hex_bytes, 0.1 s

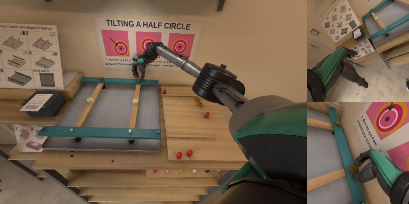R -66 403 665, 0 100 0, -70 0 71, 29, tips 14 24 125, 24 67 125, 7 68 126, -10 43 56, -22 42 51. L -467 274 42, 1 100 0, 19 0 -98, 96, tips 15 12 123, 21 -106 124, 4 -106 125, -13 -107 122, -28 -104 102. Base. Head -33 38. Camera 492, 3 67 74, 100 -5 0

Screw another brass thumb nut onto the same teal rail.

87A8077FF800800800D868008008008008008008008008008008008008008008008008008008008008000008008008008008008008008008008008008008008008008008027FD800800
